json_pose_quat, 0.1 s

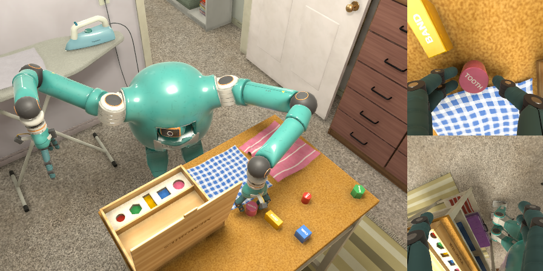R 261 -460 175, 10 1 -99, -99 -7 -10, 126, tips 0 -75 146, 12 74 147, -12 74 147. L 521 209 37, 0 0 -100, 5 -100 0, 53, tips 0 36 146, 12 -35 147, -12 -35 147. Base. Camera 1115 -101 1136, -65 15 -74, 22 98 0
{"right": {"position": [0.261, -0.460, 0.175], "rotation": [0.040, -0.729, 0.682, -0.034], "gripper": 0.126, "thumb": [0.000, -0.075, 0.146], "index": [0.012, 0.074, 0.147], "middle": [-0.012, 0.074, 0.147]}, "left": {"position": [0.521, 0.209, 0.037], "rotation": [0.002, 1.000, 0.023, 0.002], "gripper": 0.053, "thumb": [0.000, 0.036, 0.146], "index": [0.012, -0.035, 0.147], "middle": [-0.012, -0.035, 0.147]}, "base": [0.000, 0.000, 0.000]}

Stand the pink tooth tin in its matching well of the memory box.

{"left": {"position": [0.523, 0.209, 0.040], "rotation": [0.001, 1.000, 0.019, -0.002], "gripper": 0.047, "thumb": [0.000, 0.030, 0.146], "index": [0.012, -0.031, 0.146], "middle": [-0.012, -0.031, 0.146]}}
